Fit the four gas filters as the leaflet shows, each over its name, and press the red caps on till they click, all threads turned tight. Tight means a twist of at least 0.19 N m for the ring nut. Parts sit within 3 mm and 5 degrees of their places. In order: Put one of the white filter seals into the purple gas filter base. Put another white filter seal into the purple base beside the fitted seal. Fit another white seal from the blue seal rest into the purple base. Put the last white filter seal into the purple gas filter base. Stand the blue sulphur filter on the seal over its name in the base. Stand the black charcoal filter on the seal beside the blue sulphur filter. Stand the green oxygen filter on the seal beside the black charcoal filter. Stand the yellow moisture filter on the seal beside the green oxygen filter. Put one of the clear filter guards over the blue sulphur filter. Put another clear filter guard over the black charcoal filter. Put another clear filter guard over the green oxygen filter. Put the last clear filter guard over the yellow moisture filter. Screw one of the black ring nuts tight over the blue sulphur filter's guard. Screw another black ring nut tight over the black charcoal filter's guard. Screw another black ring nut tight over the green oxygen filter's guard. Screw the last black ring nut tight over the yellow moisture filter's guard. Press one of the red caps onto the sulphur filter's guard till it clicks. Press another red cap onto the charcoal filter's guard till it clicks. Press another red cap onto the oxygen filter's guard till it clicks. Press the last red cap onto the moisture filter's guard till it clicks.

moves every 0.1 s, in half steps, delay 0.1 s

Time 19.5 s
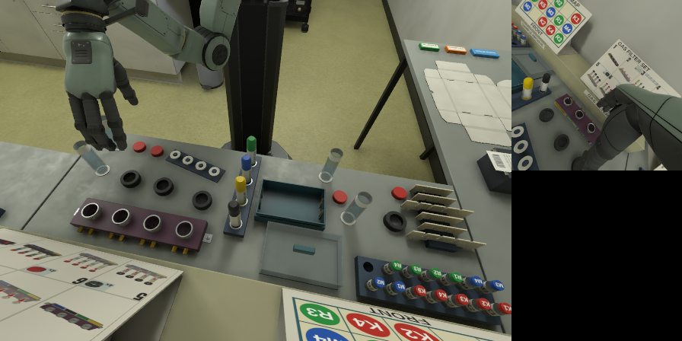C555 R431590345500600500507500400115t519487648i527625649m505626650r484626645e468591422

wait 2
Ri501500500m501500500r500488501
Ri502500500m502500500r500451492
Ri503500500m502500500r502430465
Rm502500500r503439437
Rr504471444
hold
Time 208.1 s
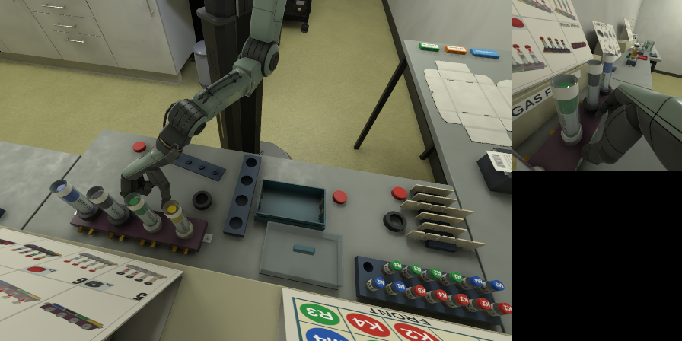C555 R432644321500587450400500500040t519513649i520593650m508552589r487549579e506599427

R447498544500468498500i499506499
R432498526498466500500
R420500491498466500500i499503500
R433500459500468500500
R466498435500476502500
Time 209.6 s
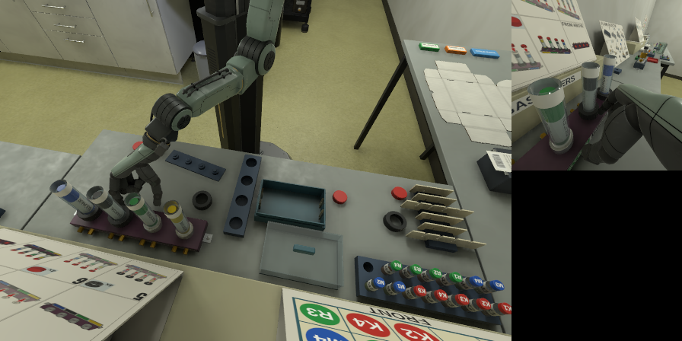C555 R426644323502587451400500495047t519513649i517608649m508552589r487549579e503599427

R522500477i504482500
Ri505479500
R512498483i505477500
Ri506475500
Ri506473500
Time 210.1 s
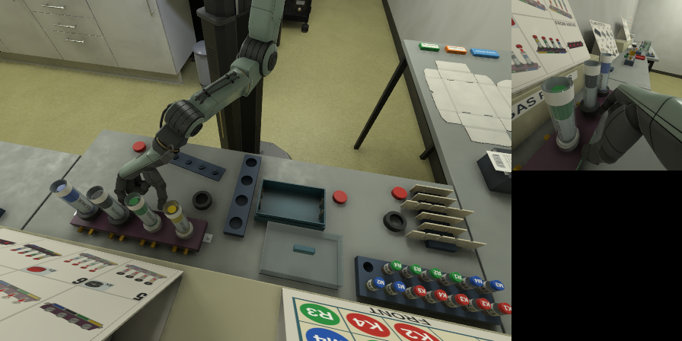C555 R429644322498587451400500504048t519513649i517609649m508552589r487549579e505599426

Ri506472500
R510500481i507471499
R510500481i507471499
Ri507472498
Ri507473497
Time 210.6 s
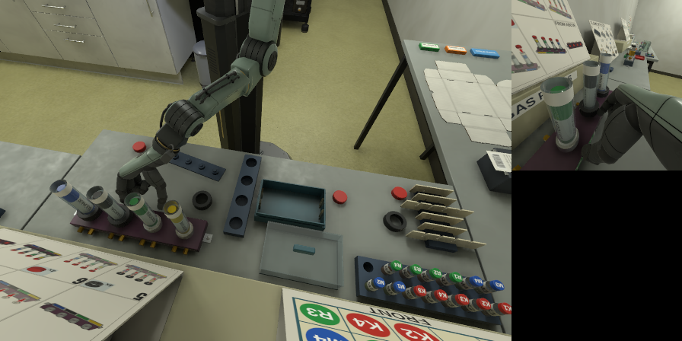C555 R428644322497587451400499504045t519513649i517602650m508552589r487549579e505599426

R516500484i507472497
R524500495
R512502517500488500500i502495500
R478500535500478498500i497517503
R447500544500470498500i496522502
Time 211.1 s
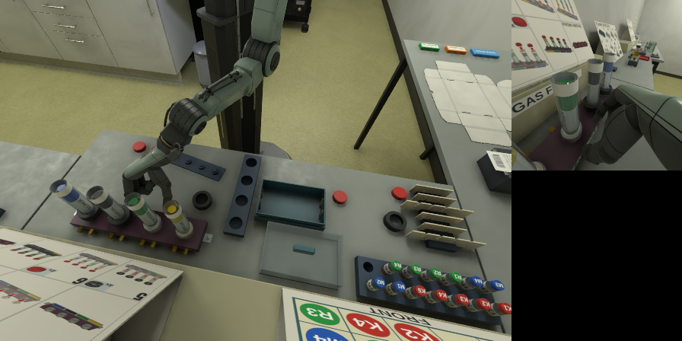C555 R432644323501587450400499497032t519513649i524578648m508552589r487549579e506600429

R431498528500466500500i496517501
R421500495500464500500
R433498473500470500500
R466498470500484500500
R494498468500492500500
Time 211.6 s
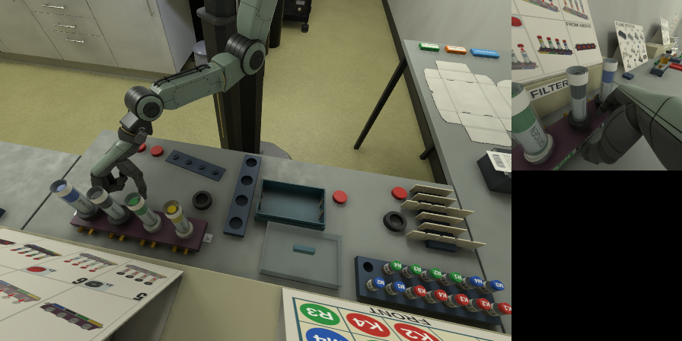C555 R414644324516587453405500468043t519513649i520599650m508552589r487549579e494597426

R502498462500492502500
R501498460500492502500
R500500464500494500500
R499500476t500505500i500497500
R499498490t500506500i500495500
